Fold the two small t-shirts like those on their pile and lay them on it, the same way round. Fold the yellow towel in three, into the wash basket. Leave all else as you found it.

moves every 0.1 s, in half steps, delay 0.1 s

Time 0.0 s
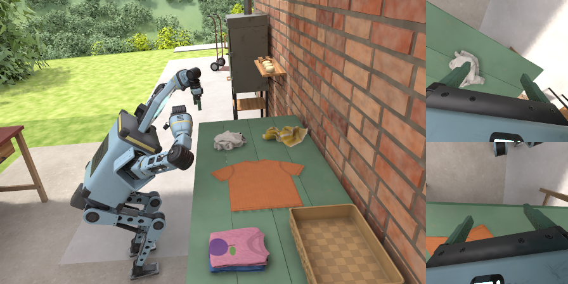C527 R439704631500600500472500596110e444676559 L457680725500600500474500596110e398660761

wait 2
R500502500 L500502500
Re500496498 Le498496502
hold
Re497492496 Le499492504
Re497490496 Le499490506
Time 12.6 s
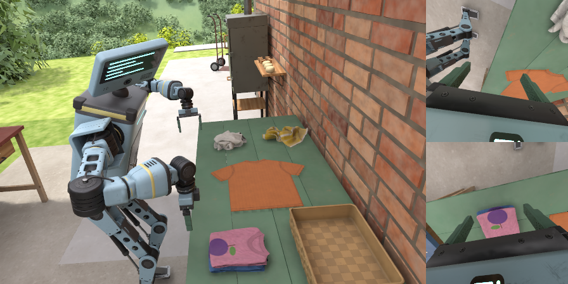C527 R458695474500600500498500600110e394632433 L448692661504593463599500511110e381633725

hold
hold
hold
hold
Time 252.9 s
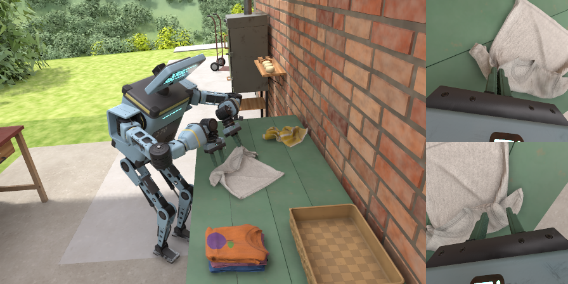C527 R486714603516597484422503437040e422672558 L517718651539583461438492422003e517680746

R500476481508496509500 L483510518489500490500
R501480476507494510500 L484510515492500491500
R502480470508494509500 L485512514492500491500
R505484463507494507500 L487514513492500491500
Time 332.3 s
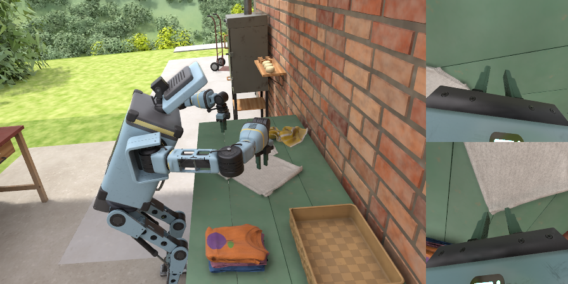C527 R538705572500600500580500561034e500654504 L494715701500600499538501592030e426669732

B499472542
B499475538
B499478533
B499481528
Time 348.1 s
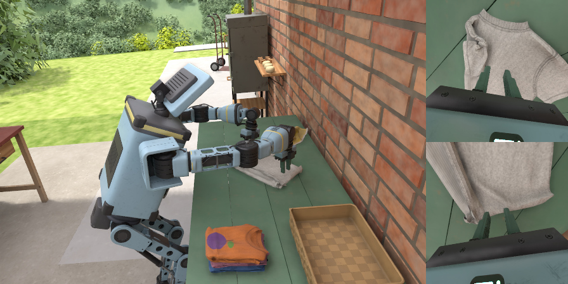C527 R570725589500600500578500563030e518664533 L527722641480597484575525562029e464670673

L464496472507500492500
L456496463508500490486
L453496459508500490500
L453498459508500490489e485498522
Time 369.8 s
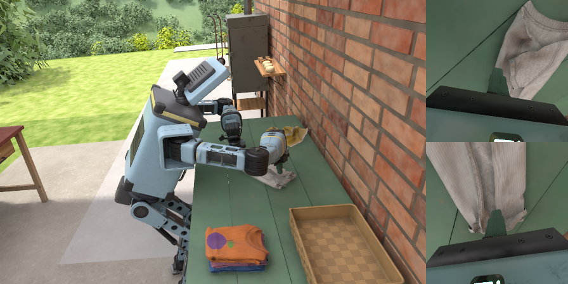C527 R563727590508600506577490563000e526663517 L511726620507600506577490563000e500669693

R498470498 L498472500
R500482500 L500484500
L500494498
hold
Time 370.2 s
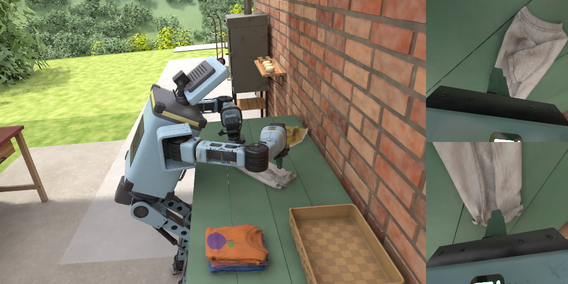C527 R562720590506600505577492563000e526660517 L510720619506600505577492563000e500666694

hold
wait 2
R502500502 B500500499
R501500504 B500500498
R501500506500498502500 B500501496
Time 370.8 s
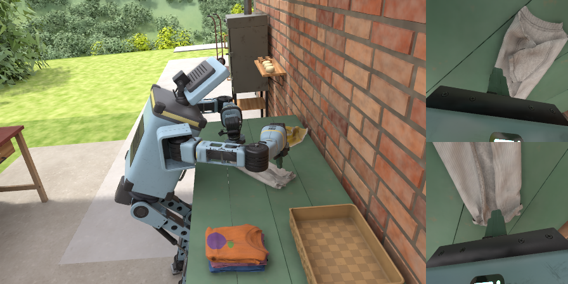C527 R563720590506600505577492563000e526660517 L510720619506600505577492563000e500666693

R502500511 B500501494
R503500515500496500500 B500502492
R503500517 B500502490
R504500519500496500500 B499502488
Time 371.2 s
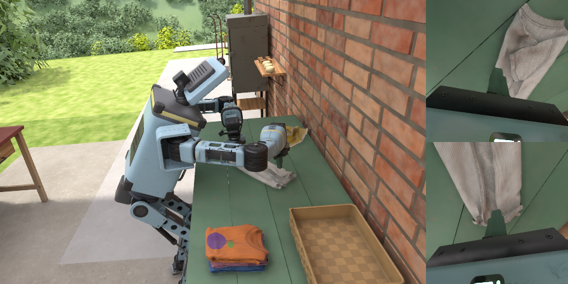C527 R563720590506600505577493563000e525660518 L510720618506600505579492561000e502666692

R504500521500494500500 B499502487
R504500523500494500500 B500503486
R506500525500494500500 B500503484
R505502529500492500500 B500504483
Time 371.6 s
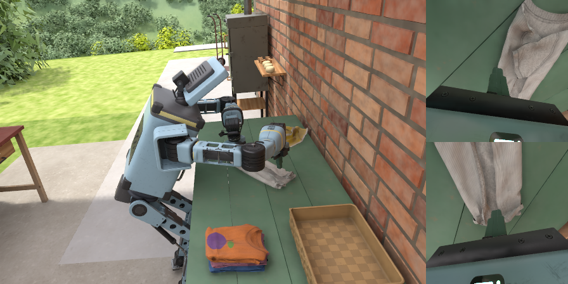C527 R562719590506600505578493563000e523660519 L510720615506600505581492558000e505666690

R506500529500492500500 B500504482
R506500533500492500500 B500504480
R508500535500492500500 B500504479
R506500535500492500500 B500504479
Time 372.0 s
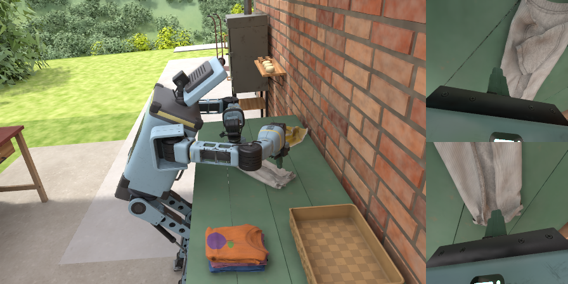C527 R563720590505600504577493563000e520661521 L510720611506600505584492553000e509666687

R507500537500492498500 B499504478
R507500539500490498500 B499505477
R506500538500490500500 B500505476
R507500540500490500500 B500505476
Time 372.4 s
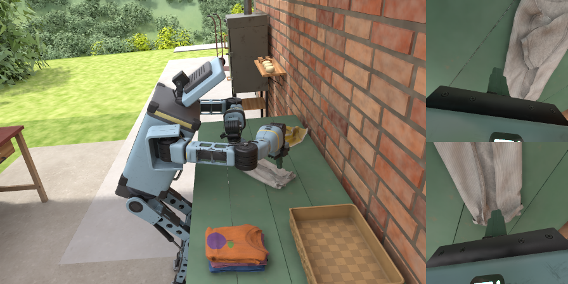C527 R562720590506600505577492563000e516661523 L510720607506600504588492547000e513666682

R509500540500490500500 B500505476
R508500540500492500500 B500505476
R507500540500490500500 B500505475
R505500540500490500500 B499504476
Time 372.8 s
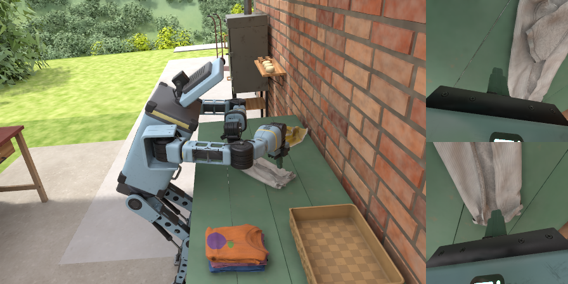C527 R563720590506600504578493563000e512661527 L510720603507600504591492542000e519666677

R506500540500490500500 B499504476
R507500538500490500500 B500505476
R507500537500492500500 B500505477
R508500537500492500500 L502500502498500502500 B500505478
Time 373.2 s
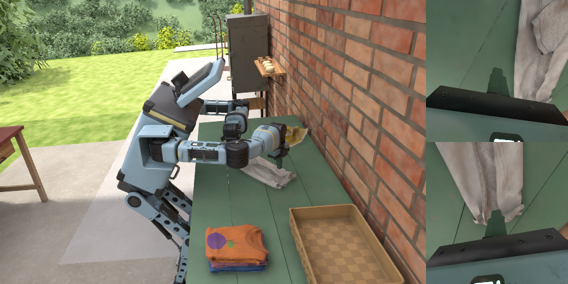C527 R562720589506600504577493563000e508661530 L508720597507600503594492534000e523666671

R507500535500492500500 L500500500 B500504479
R507500533500492498500 B500504479
R505500532500492498500 B500504480
R505500530500492500500 B500504481
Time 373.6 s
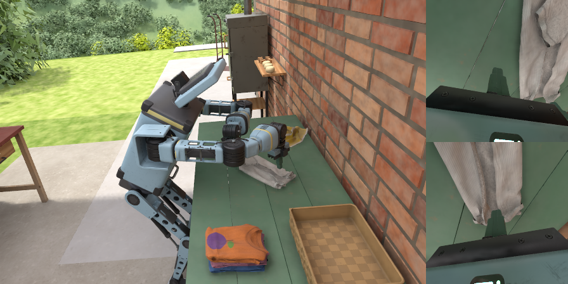C527 R563720590506600504578493563000e504662533 L507720594506600502596493529000e527667666

R505500527500494500500 B499503483
R505500525500494500500 B499503484
R505500521500494500500 B500503486
R505500521500494500500 B500503487
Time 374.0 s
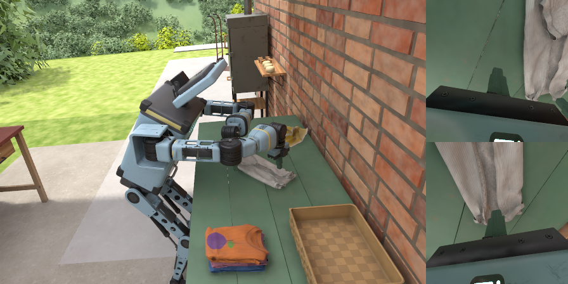C527 R562720589506600504578493563000e501662536 L506720590506600502597493523000e529667662

R504500517500496500500 B500502489
R502500516500496500500 B500502490
R501500512 B500501492
R503500510500498500500 B500501494
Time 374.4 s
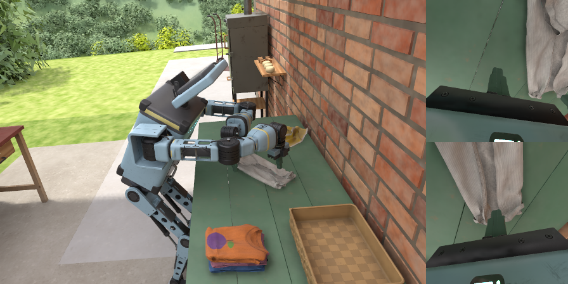C527 R562720589506600504578493563000e499662538 L505720588506600502598493520000e531667659

R502500508 B500501496
hold
hold
hold
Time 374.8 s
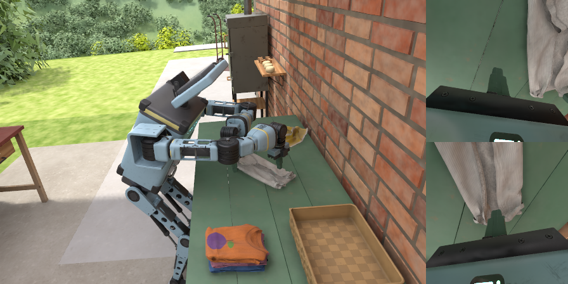C527 R562720589506600504578493562000e499662539 L505720587506600501598493519000e532667658

R498498494500508500500 L507496510500502500500
R499496488501516502510 L513492525501506502510
R497494482499524502507 L524490539501510502507
R496494478499532502503 L530488548499512502500
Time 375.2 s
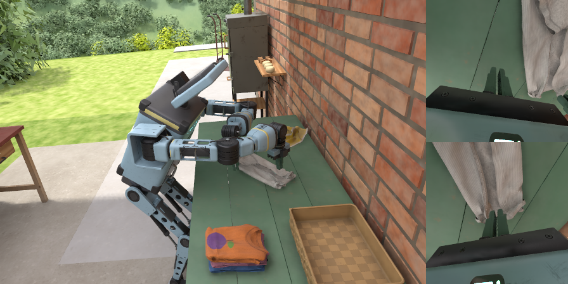C527 R562719588506600504581493558005e499662538 L506719590506600501598494517006e532666661

R495494474499534502500 L535486550499514504500
R495494476501534504504 L536486548501514504505
R496494478501536504500 L540488545501512502500
R496494478499536502503 L541490540501512502504
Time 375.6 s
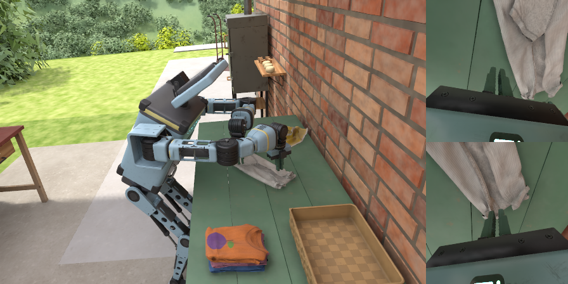C527 R561718583504600502594496533009e498661535 L515716601504600501600496506008e533665674

R494496479499534502500 L543490535501514504500
R495496481499534504500 L544492531501514504500
R495498483499534504500 L546494524501512502500
R496498485499536502506 L547496520501514502505
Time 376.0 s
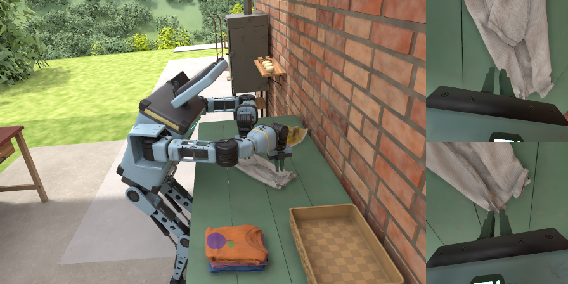C527 R560717578501600501600499507012e497660532 L524714609501600500600499496011e533664684

R496500487501536502500 L549498513501516502500e499488517
R496500487501534502503 L550498509501520502504
R494500487500534500500 L554500506501522502500
R495500489500534500504 L559500504500524500504
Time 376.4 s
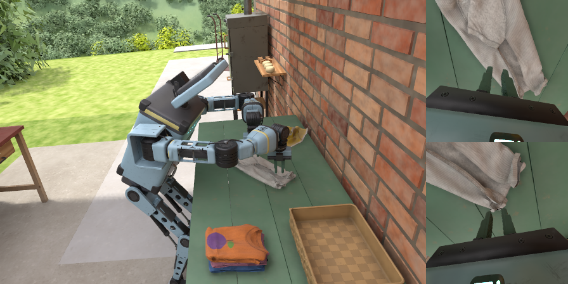C527 R559717575500600500598500481021e497660530 L535713611500600500598500483020e533662688

R495502489500534500500 L563502503500526500500
R495504489500534500504 L565502502500526500504
R495504489500536500500 L567502502500526500500
R495504491500536500504 L567502502499526498504
